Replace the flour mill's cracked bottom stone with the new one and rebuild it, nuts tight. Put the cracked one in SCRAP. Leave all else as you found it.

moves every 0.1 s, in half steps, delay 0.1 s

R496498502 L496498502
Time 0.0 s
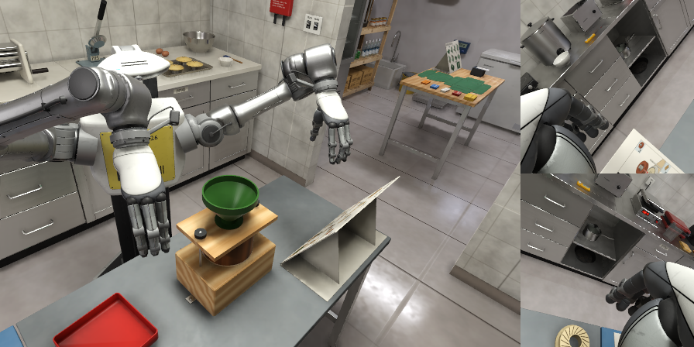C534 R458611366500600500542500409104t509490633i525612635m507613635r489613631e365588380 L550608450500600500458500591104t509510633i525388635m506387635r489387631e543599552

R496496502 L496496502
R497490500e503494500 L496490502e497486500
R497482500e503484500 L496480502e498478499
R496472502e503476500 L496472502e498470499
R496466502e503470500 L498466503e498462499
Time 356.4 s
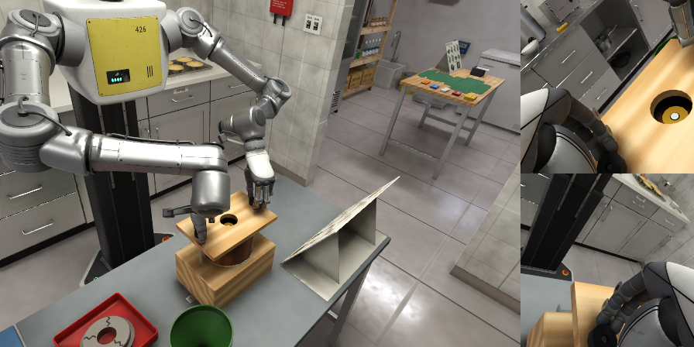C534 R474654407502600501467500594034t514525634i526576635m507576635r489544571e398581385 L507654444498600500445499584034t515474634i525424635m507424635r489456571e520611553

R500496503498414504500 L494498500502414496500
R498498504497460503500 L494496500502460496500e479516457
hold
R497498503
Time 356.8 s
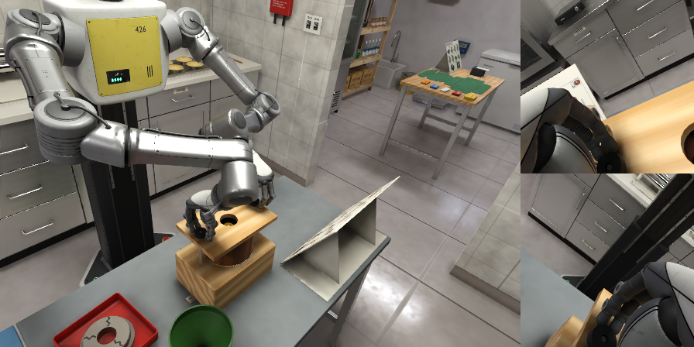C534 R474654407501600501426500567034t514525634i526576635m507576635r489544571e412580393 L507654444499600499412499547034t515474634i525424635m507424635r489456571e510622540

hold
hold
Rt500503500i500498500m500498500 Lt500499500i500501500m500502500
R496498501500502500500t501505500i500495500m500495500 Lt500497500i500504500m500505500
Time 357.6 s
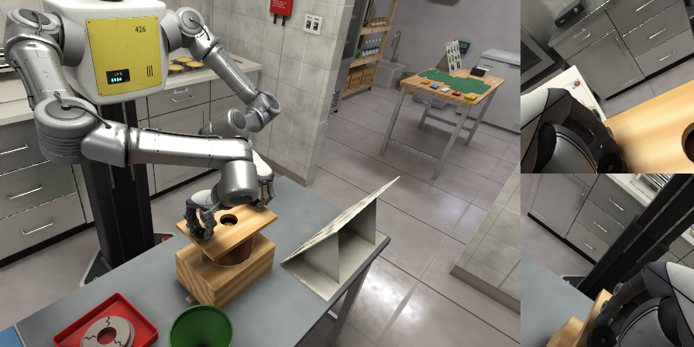C534 R474654407500600500427500568027t515530635i526574636m507572636r489544571e412580393 L507654444500600500413500549027t515471634i526427635m507428636r489456571e510622540

R497498500500534500500t501516495i499490497m499492496r500500497e489500491 L496500501500534500500t500495499i500504499m500505498r500500499
R497498500500560500500t501518494i499490497m499491496 L499500501500558500500t501488496i499508498m500510497r500500497
R497498500500588500500t501518494i499490497m499491497r500500497 L501498501500588500500t501482493i499511497m500513495
R494498500500610497500t501519494i498489497m500490497r500500497e411504452 L499498501500612500500t501482494i499508498m500511496r500500497e557420567
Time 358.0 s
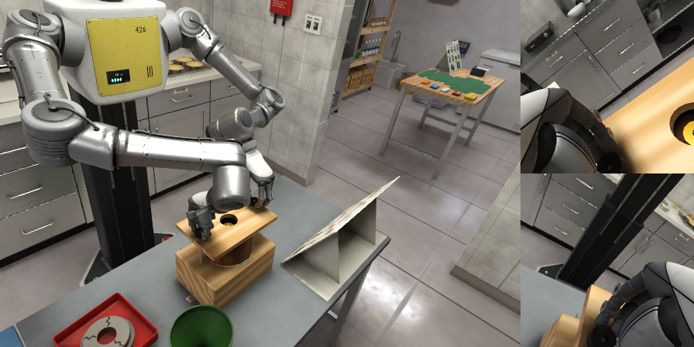C534 R474654407500600499452500588024t515532634i526572635m507571635r489544569e408580391 L507654444500600501432499573024t515469634i525429635m506429635r489456569e514618545

R494498500500622497500t501519494m500491497r500500497 L497498503499622501500t501480494i499508498m500511496r500500497
R494498500501622499500t501519494r500500497e390494456 L498496504497620503500t501480494r500500497
R494498500503612497500t501519494r500501497 L499496501497610503500t501481494r500500497e550378492
R494498500502602496500t501519494r500501497 L501498501498600504500t501481494m500512496r500499497
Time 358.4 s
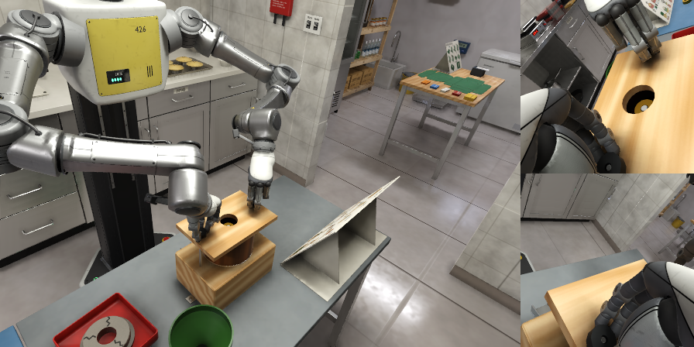C534 R473654407499600499534502594024t515531634i526572635m507571635r489544565e387579381 L507654444501600501511499599023t515469633i526430635m507429635r489456565e526599555

R494498500500594497500t501519494r500501497 L501498501500594503500t501480494r500499497
R494498503500588497500t501519494 L501498501499588501500t501481494r500499497
R496498504500586497500t501519494r500501498e443536498 L500498500501586501500t501481494r500499498
R497498506500588497500t501519494 L500498500501590501500t501481494
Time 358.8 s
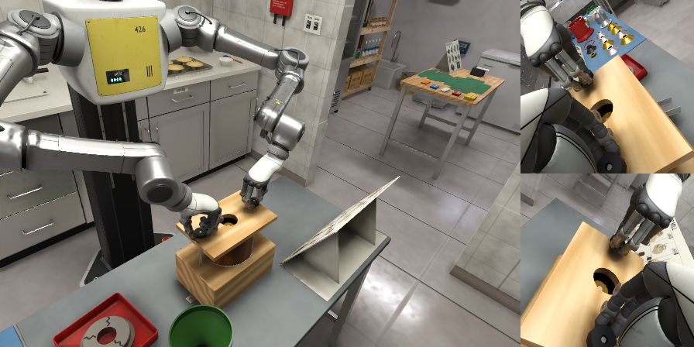C534 R473654406498600499585502552024t515532634i526572635m507571635r489545561e373576376 L508654444501600499570500572023t515469633i526430635m507429635r489455562e531582546

R497498506500596497500t501519494r500501499 L499498499501596501500t501481495r500498499
R497498506499602496500t501519494 L499498499501602501500t501481494
R498498507499612496500t501519494 L499498499501612499500t501481494
R500498506499620499500t501519494 L497498500501620499500t501481494e453488371
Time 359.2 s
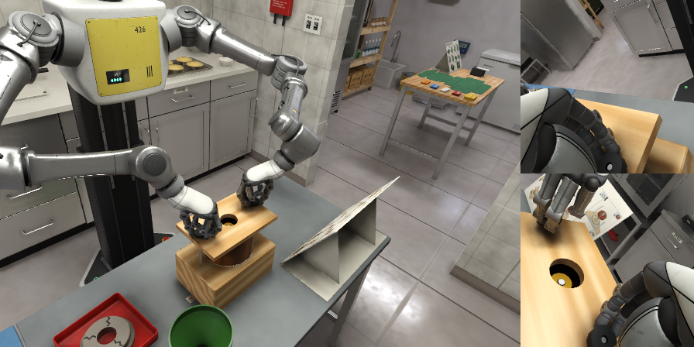C534 R473654407499600501599501485024t515532634i526572635m507571635r489546560e364593380 L508654444500600499600501509023t515469633i526429635m507429635r489453560e527583530

R501498504499624499500t501519494 L497498500503622497500t501481494e449476375
R503498506497612500500t501519494 L497496497503612497500t501481494
R501496507496568501500t501520494 L497496500503570497500t501481494
R500496506496526501500t501520494 Lt501481494
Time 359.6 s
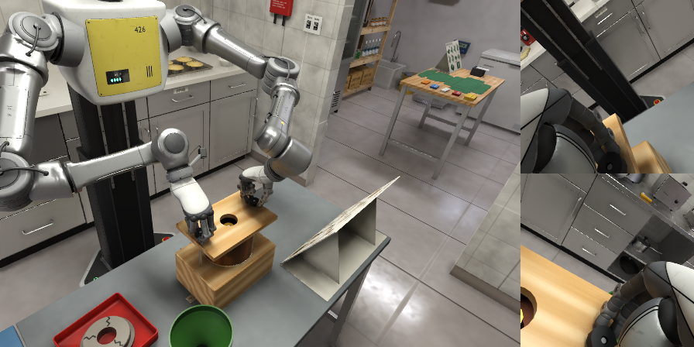C534 R473654407501600501557501418024t515531634i526571635m507570635r489546560e375612391 L508654443499600499575500434023t515469633i526429635m507429635r489453560e519580508

Rt501520494 Lt501481494
Rt501520494 Lt501481494
Rt500514496i499493498m500494498 Lt501486496i499506498m499508497
Rt500504499i500498499m500498499 Lt500496499i500502499m500502499
R500496503500496500500t500499500i500501500m500501500 L497498500500498500500t500501500i500499500m500499500
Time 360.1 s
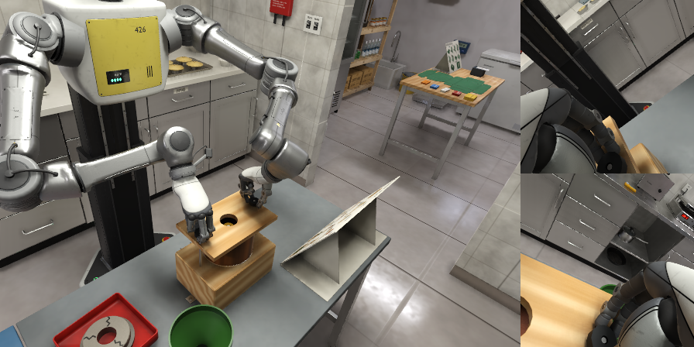C534 R473654407500600500553500415024t515531634i526572635m507571635r489546560e378615393 L508654443500600500572500431023t515469634i526429635m507429635r489453560e518580506

R500498503500492500500 L497498500500492500500
R500498503500482500500t500499500i500501500e491484487 L497496500500482500500t500501500i500499500
R499498501500454500500m500501500 L499496501500454500500t500501500m500499500
R499496501500424500500t500497500i500503500m500503500 L498498504499426499500t500503500i499498500m500497500e527504549
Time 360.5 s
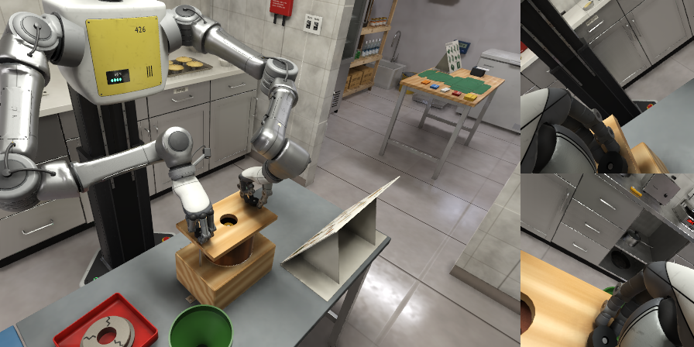C534 R473654407500600500558500419028t515529634i526573635m507572635r489546560e377613392 L508654443500600500576500435027t515471634i527427635m507428636r489453560e518581506

R497496500500402500500i500502500 L500498506499402499500t500502500i499498500
R497496500500388500500i500501500 L500496506499388501500e542502598
R496496501503384500500t500499500r500499503 L501498507499382501500m500499500r500501503
R497496500504386499500r500499506 L501496507497386503500t500501500r500503506
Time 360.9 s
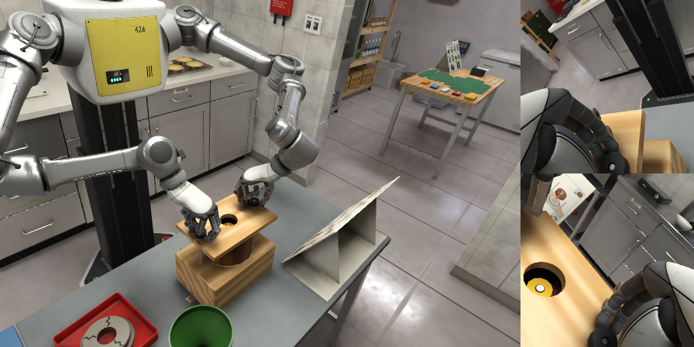C534 R473654407499600499596501472033t515526634i526575635m507575635r489546560e366600383 L507654443501600501600499495032t515473634i526425635m507425636r489453560e525581521

R497496497504398499500r500499506 L500498506497398503500r500502506e525490594
R500494494503412497500r500499506 L500498506496408501500r500501505
R500494494501418499500r500499505 L500498503497414500500r500501504
R500494497500416500500r500499504e558484506 L496498504497414500500r500501504e505508558
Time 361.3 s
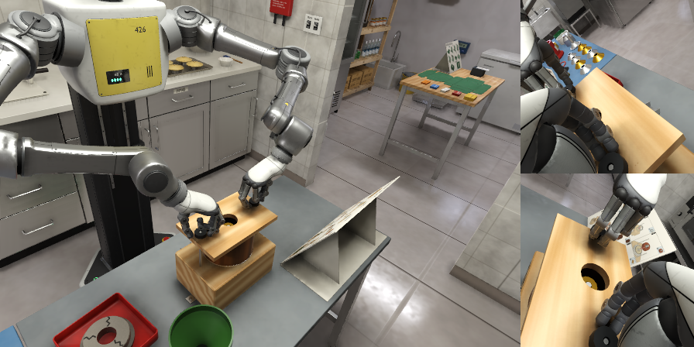C534 R473654407500600499589501545033t515526634i526575635m507575635r489545567e369578376 L508654444501600501576499565033t515474634i526425635m507424636r489456567e531578541

R500494503501412501500e560530517 L494500503497414500500
R498498504504406502500 L491500503496410501500e484580550
R498498504503400503500 L493498501496400501500
R501498504500392503500 L496500501497390500500t500501501
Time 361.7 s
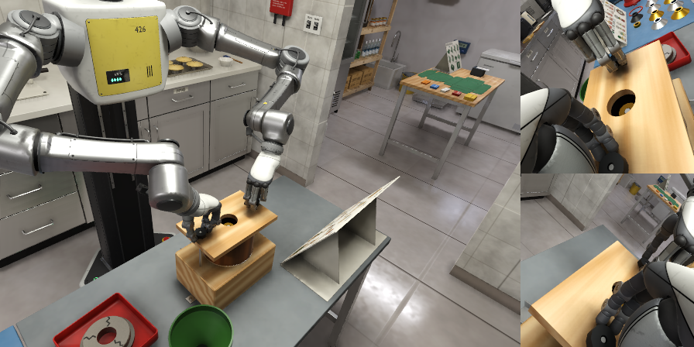C534 R473654406501600499546500589033t515526634i526575635m507575635r489544571e380579378 L507654444500600502523499597033t515474634i526425635m507424636r489457571e531584552

R501496504500384503500e622506550 L499498501497384497500
R500498503500380503500e624488556 L497500500499382496500
R498496504500380503500 L496498498500380497500
R499496501497394503500e592490554 L494498500500392497500
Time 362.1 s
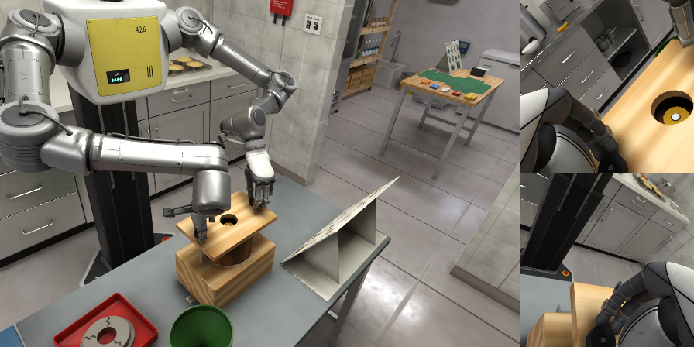C534 R474654407502600500467500594033t515526634i526575635m507575635r489544571e402580387 L507654444498600500445499584034t514475634i526425635m507424636r489457571e522606550

R497498503498438504500 L494498500502436496500
R497496503497478503500 L496498501502478496500
R496498501
L497498503
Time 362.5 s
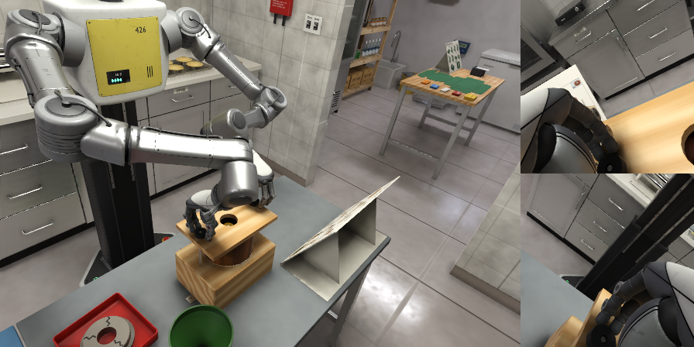C534 R474654407501600501426500567033t515526634i526575635m507575635r489544571e412578393 L507654444499600499412500547034t514475635i526425635m507424636r489457571e515616539

hold
Lt500498500m500501500
Rt501503500i500496500m500496500 Lt501494500i500503500m500505500
Rt501504500i500495500m500495500 Lt501494500i500504500m500506500
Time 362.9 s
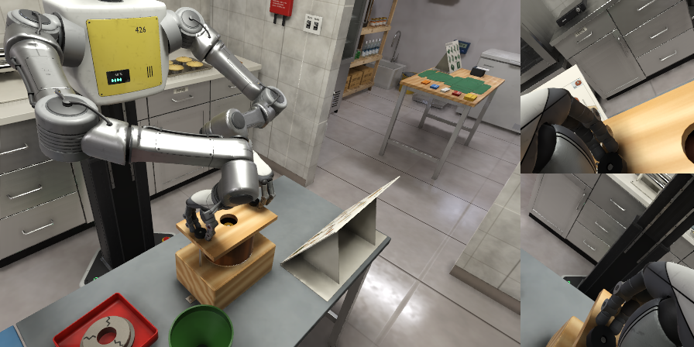C534 R474654407500600500426500567033t515526634i526575635m507575635r489544571e413578393 L507654444500600499412500547034t514474635i526425635m507424636r489457571e515616539

Ri500495500m500495500 Lt501494500i500504500m500506500
R497498503500502500500t501503501i499501500m500501500 L499498501500502500500t500500499i500504500m500500499
R497498500500506500500t500501500i499498500m500498500 L499500501500506500500t501493498i499502499m500505498
R497498500500508500500t501509498i499494499m500494498r500500499 L499500501500508500500t501485495i499506498m499509496r500500497
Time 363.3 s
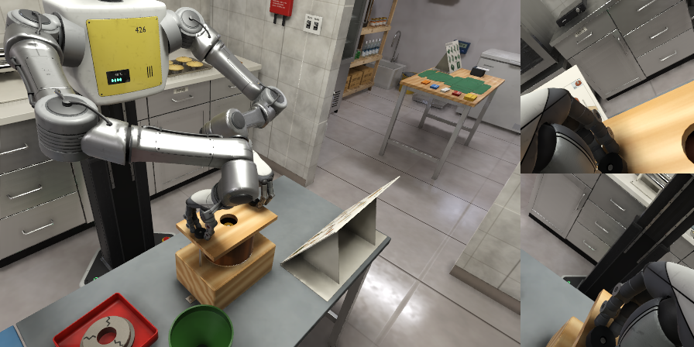C534 R474654407500600500426500568027t515529634i526573636m507572636r489544571e413578393 L507654444500600500412500548027t515471635i526428636m507427636r489457571e515616539

R497498500500526500500t501516495i499489497m500490496r500500497 L499498501500526500500t502477493i499509497m499512496
R497498500500552500500t502520493i499488496m500489495 L499498501500550500500t502478493i499509498r500500497e528464539
R497498500501580499500t501519494r500500497 L499498501500580500500t502478494r500500497
R497498500501604499500t501520494i498488497m499489496r500500497e421504456 L499498501500606500500t502479494r500500497
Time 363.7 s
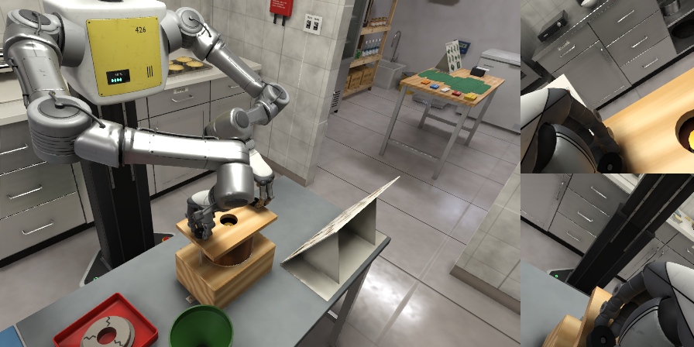C534 R474654407500600500441500581024t515531634i526571635m507571635r489544569e409579391 L507654444500600500423500564024t515469634i526429635m506429635r489457568e518612544

R496498501501620499500t501520494r500500497 L499498501499620501500t502479494r500500497
R494498500501624499500t501520494r500500497e391492451 L499498501499624501500t502479493r500499497
R494498500503612497500t502521494m500491497r500501497 L499498501497612503500t501479493r500499497
R494498500502598496500t502521493i498489497r500501497 L500498500498596504500t501479493r500499497
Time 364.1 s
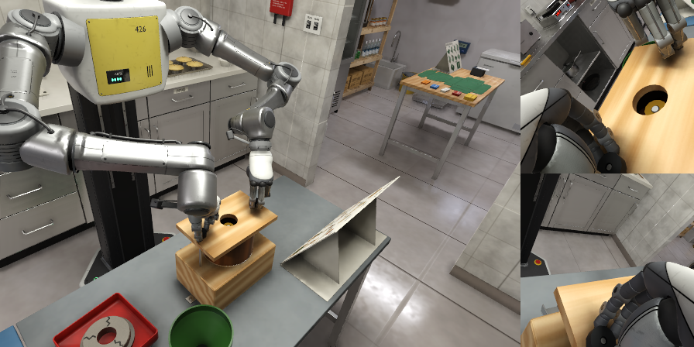C534 R473654407499600499518501598023t515531634i526570635m506570635r489544565e389578381 L507654444501600501495499600024t515469634i526429635m506429635r489456564e528594554

R497498500500590497500t501521494r500501497e438462478 L501498501500586503500t501479493r500499498
R497498500500584497500t501521494r500501498 L501498499500582500500t501479493
R496498501500580497500t501521494e452500490 L501498499500580500500t501480493i498509497r500498499e493500443
R496500504500578497500t501520494r500501499e445554500 L499496499501580501500t501480494e485538443
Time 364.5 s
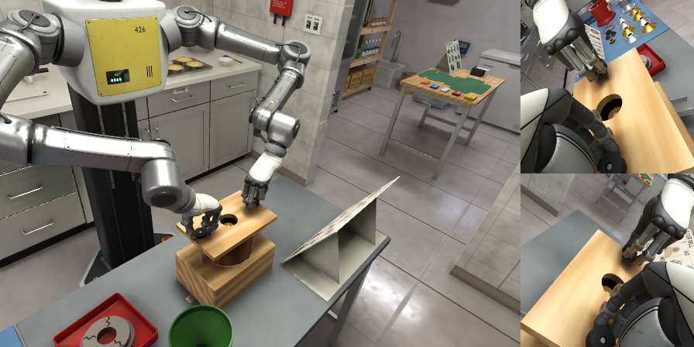C534 R473654407499600499575501566023t515531634i527571636m507570635r489545561e376571376 L508654444501600500556499583023t516468634i526428635m506429635r489455561e532575546

R497500506500584497500t501520493m500490496 L499498499501588501500t501480494
R497500506500596497500t501520493 L497498497501596501500t500480494
R497500506500604497500t501521493 L497498497501604501500t500480494
R498498504500614497500t501521494 L496498498501614499500t500480494e459502377
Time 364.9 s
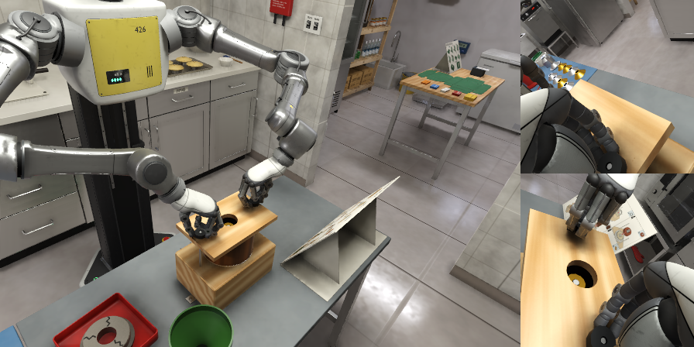C534 R473654407499600500599501510023t515531634i526571636m507570635r489546560e365586378 L508654444500600499594500534024t516468634i525428635m506429635r489453560e529581534

R500498506499622499500t501520494 L496498498501622499500t500480494e450486371
R500498506497624500500t501521494 L496498498501624499500t500480494
R500498506497606500500t501521494 L496496498503604497500t500480494e452488405
R500498506497560500500t501521493 L496496498503560497500t500480494
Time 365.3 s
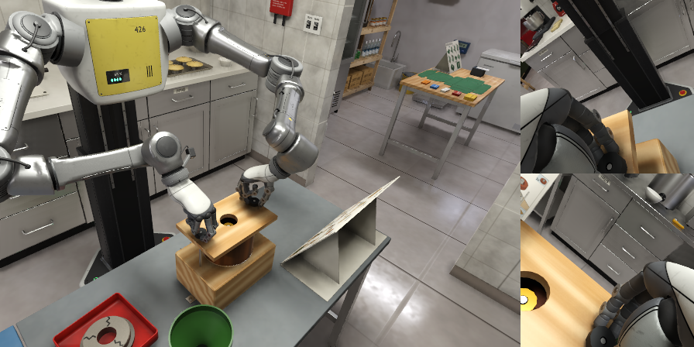C534 R473654407500600502573501432023t515531634i526570636m507570635r489546560e372606387 L508654443499600498587500451024t515468634i525428635m506429635r489453560e521580511

Rt501521493m500491497 Lt500480494
Rt501521493 Lt499480494
Rt501521494 Lt499480494
Rt501513497i499493498m500494498 Lt499488497i499506499m500506498
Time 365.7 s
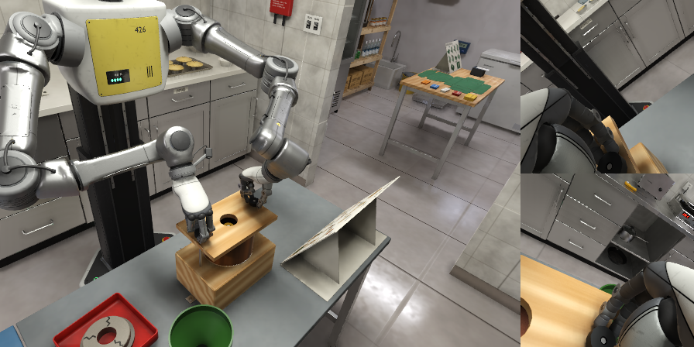C534 R473654407501600501553500415023t515531634i526570636m507570635r489546560e378611391 L508654443500600499572500430024t515468634i525428635m506429635r489453560e518579505

Rt500502500i500499500m500499500 Lt500498500i500501500m500501500
R500498503499496501500t500499500i500501500m500501500 L496498501500496500500t500501500i500499500m500499500
R500498503500490500500 L496498501500490500500
R500498503500476500500i500501500m500501500 L497498503500476500500t500500499i500499500m500499500
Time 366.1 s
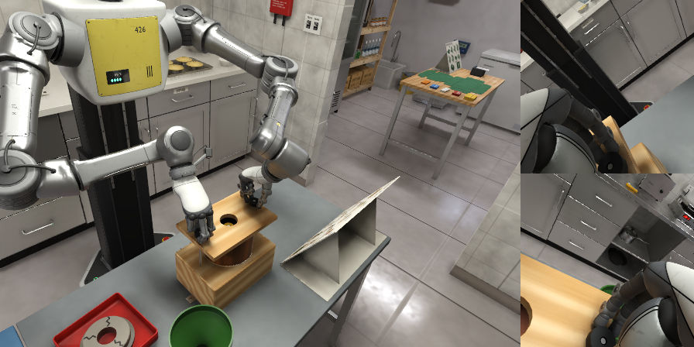C534 R473654407500600500554500416027t515529634i527572636m507572636r489546560e378611391 L508654443500600500573500432027t515470634i526426635m506427636r489453560e518579505

R498498504500448500500t500500499i500501500 L497498503500448500500t500500499m500499500
R499498501500420500500t500497500i500504500m500504500e443446460 L498498504500420500500t500502500i500498500m500497500e530504552
R497498500500398500500t499496500m500504499 L500498506499398501500m500498500
R496498501501386499500m500503499 L501498507499386501500i500499500e542504598
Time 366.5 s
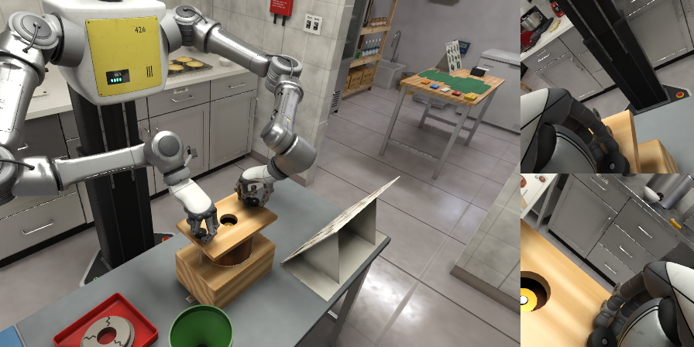C534 R473654407499600500585501447031t515527634i527574636m507575636r489546560e372605386 L507654443501600500595499469031t515472634i526425635m506425636r489453560e521580512

R496496501503382497500t500499500r500499504 L503496506499384501500i500501500
R497496500503388497500i499500500m500499500r500499506 L501496504499388501500i500502500e532488601
R500494497503404497500r500499506 L498498504496402501500t500501500i500501500m500499500r500502503
R500494494503418500500r500499506 L498498504496416501500r500503507
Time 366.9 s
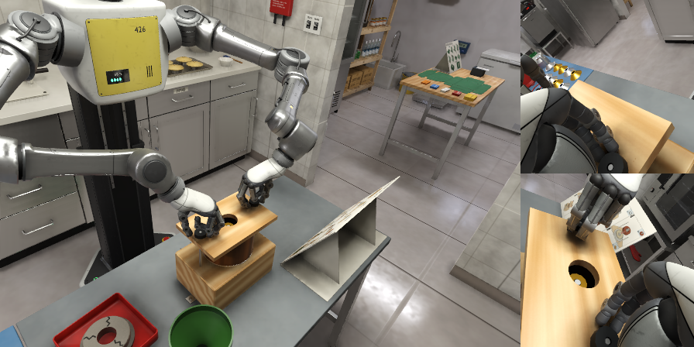C534 R473654408500600499597501526035t514525634i526576636m507576635r489545565e366585377 L508654443501600502588499548031t515473634i526426635m506425636r489453560e530578533

R500496494503424500500r500499505 L498498504497422500500i500499500m501500500r500503507
R501496499500422500500r500499504e552498509 L498498504497420500500t500501500r500501506
R500496503501416501500 L496498504497416500500r500500504e498536554
R498496504503410503500 L490498504497412500500r500500503
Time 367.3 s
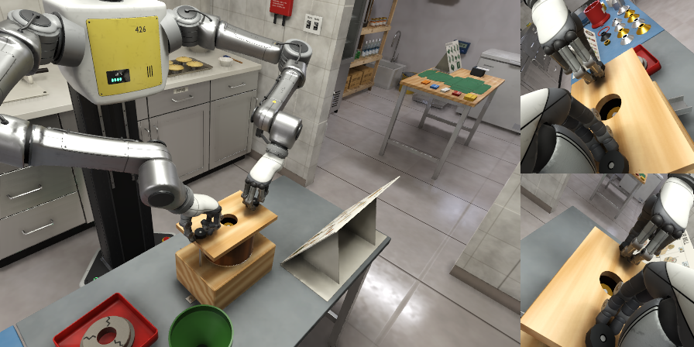C534 R473654406501600498567501574034t514525634i526576636m507575635r489544571e375572376 L508654444500600502547498588033t515474634i526425635m507424636r489457569e532575546

R501494504501400501500 L493498501497402500500
R501496504501392501500 L496500501496394498500
R500498503500386503500 L497500500496386498500
R498498504500382503500e619502556 L496498498497380497500
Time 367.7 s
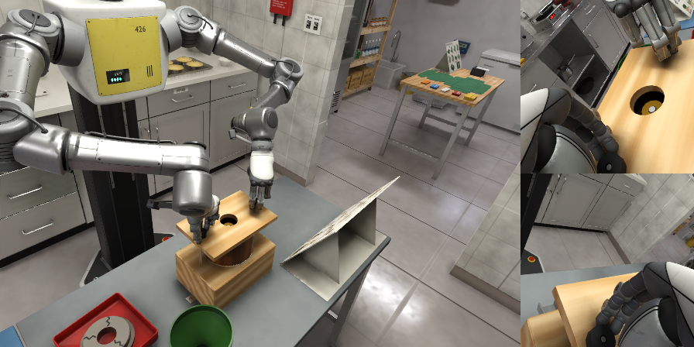C534 R474654406502600500500500600034t514525634i526576636m507575635r489544571e390578381 L507654444499600501477499597033t515474634i526425635m507425636r489457571e528593554

R498498504498380504500e618486562 L497498497500378497500
R498496504498390504500 L496496498500390497500
R499496501498432504500 L494496500502432496500
hold
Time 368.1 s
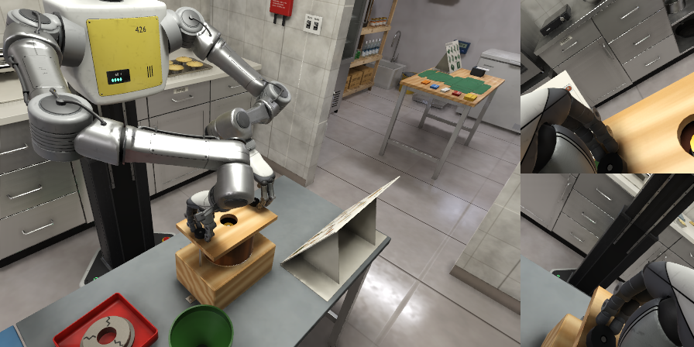C534 R474654407501600501429500570034t514525634i526576636m507575635r489544571e411577392 L507654444498600499414499551033t515474634i526425635m507425636r489457571e518612542

R496498501 L497498500502496496500
hold
hold
hold
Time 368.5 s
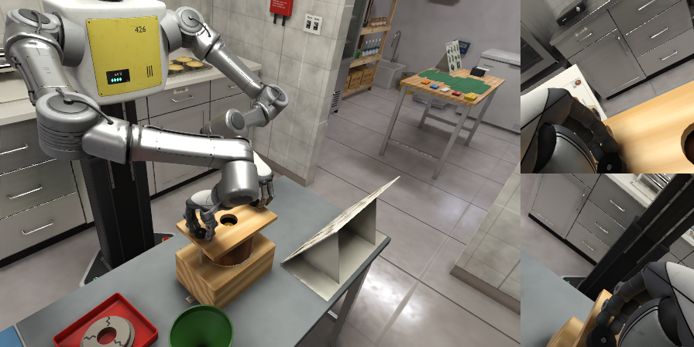C534 R474654407500600500426500567034t514525634i526576636m507575635r489544571e413577393 L507654444500600499412500547033t515474634i526425635m507425636r489457571e516614539

hold
hold
R494496503
hold
R497498503
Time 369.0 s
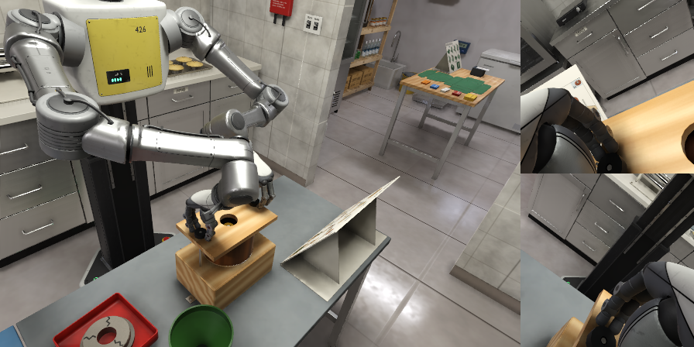C534 R473654407500600500426500567034t514525634i526576636m507575635r489544571e413577393 L507654444500600500412500547033t515474634i526425635m507425636r489457571e516614539

hold
Ri500498499 Lm500501499
Rt501504500i500495499m500497500 Lt501496500i500503500m500505499
Rt501505500i500494500m500496500 Lt501495500i500504500m500505500
Rm500496500 L499498501500502500500i500504500m500501500
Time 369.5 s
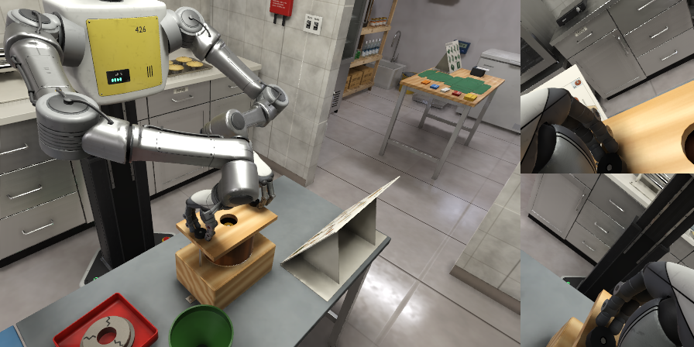C534 R474654407500600500426500567032t515526634i526574635m507575635r489544571e413577393 L507654444500600500412500547031t515473634i526425635m507426635r489457571e516614539

R497498500499502499500t501504500i500502500m500496500 Lt500499500i500504500m500499500
R497498500499504499500t500499500m500495500 L497498503500504500500i499500500m500502500
R497498500500508500500t500505499i499495499m500498499 L497498503500508500500t501491498i499503499m500506498r500500499
R497498500500524500500t501513496i499490498m500495497r500500497 L499498501500524500500t501485496i499507498m500509497r500500497e516480517
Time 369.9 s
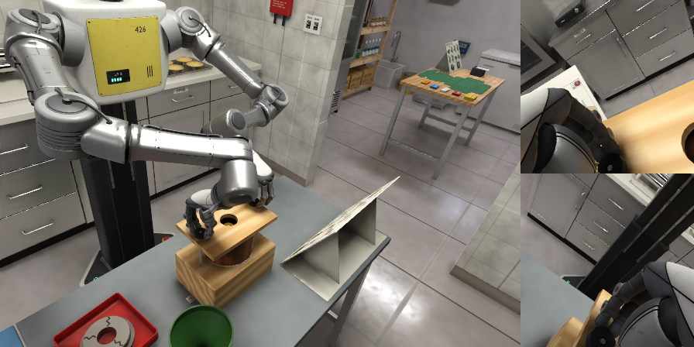C534 R474654407500600500427500568028t515529634i526574635m507571636r489544571e413577393 L507654444500600500413500549028t515471634i526428636m507426636r489457571e516614539

R497500500500548500500t502521494i499488497m499492496e475500485 L499498501500548500500t501485496i499508498m499509497
R497498500501578499500t502521493i499488497m499490496r500500497 L499498501500578500500t501484496i499508498m499509497r500500497
R496498498501604499500t502521494r500500497e422502455 L499498501500604500500t501482495i499508498m500509497r500500497
R494498500501618499500t502520494m500492497r500500497 L497498503499618501500t501480494i499509498m500510497r500500497
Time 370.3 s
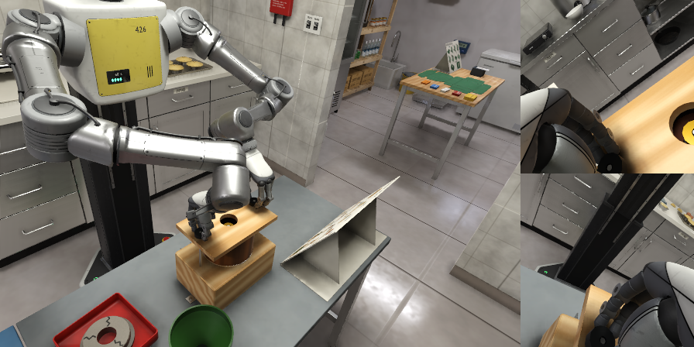C534 R474654407500600500453500588024t515531634i526571635m506570634r489544568e407577389 L507654444500600501433500575024t515469634i525429635m506429635r489457568e521607546

R493498498501622499500t502520494i497489497r500500497e391490451 L497498503499622501500t501480494r500500497e544390530
R492498500501614499500t502521494r500501497 L499498501499614501500t501480493i499509497r500499497
R492498500500598497500t502521494r500501497 L500498503497598503500t501480494m500510496r500499497
R493500501500586497500t502520494r500501497e441462478 L501498501498584504500t501480493e517406451
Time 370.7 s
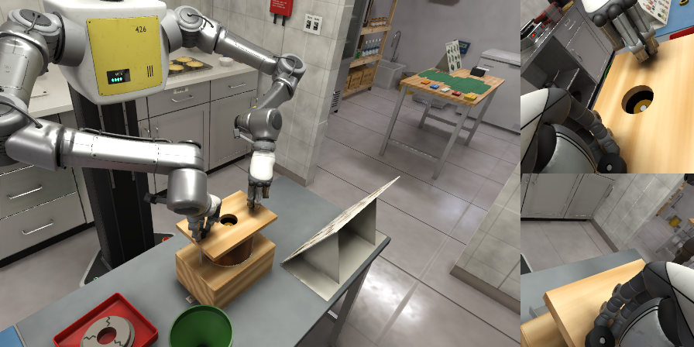C534 R474654407499600499535501594024t515530634i526571635m506570634r489544564e386575379 L507654444501600501512499599024t515469634i525430635m506429635r489456564e530586553

R493500501500580497500t501520494r500501497 L501498501500578503500t501480494r500499498
R494500503502576496500t501520494i498488497 L500498500500574500500t501480494e495498447
R494500505503572497500t501519494r500501499e449538496 L499498499500572500500t501481494r500499499
R494500508501574499500t501519494i498487496e433606505 L500498500501578501500t501481494r500499499
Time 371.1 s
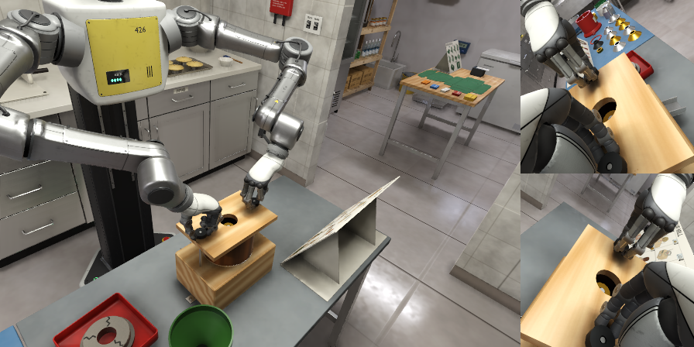C534 R473654406499600499581501558024t515531634i526571636m506570634r489546561e376567376 L508654444501600500565500576024t515469634i526429635m506429635r489455561e532574544

R494500508499592499500t501520493e441640519 L499498499503592500500t501481494
R496500507499608499500t501520493e466638531 L499498499501606499500t500481495
R496500507500616497500t501520494e500624541 L497498500500616500500t500481495
R498500507497620497500t501519494e537606548 L497498500501622501500t500481494
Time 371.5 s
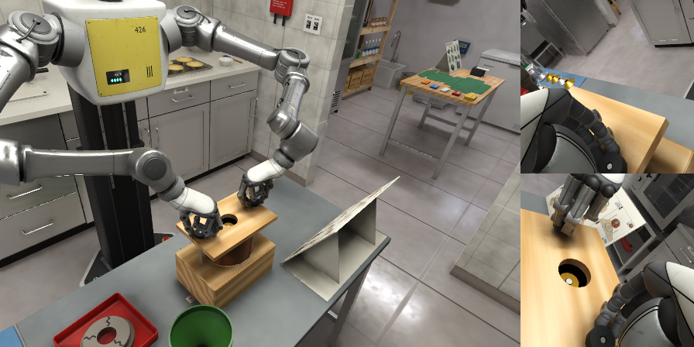C534 R473654407499600500600501498024t515531634i526571636m506570634r489546560e365590379 L508654444501600499598500522024t515469634i526429635m507429635r489454560e529579530

R500500508499624499500t501519494 L496498498503624500500t500481494e442496374
R500498508497616500500t501519494e588564549 L496498498503616497500t500481494
R501498507497574500500t501519494 L496498498503574497500t500481494
Rt500519494 Lt500481494
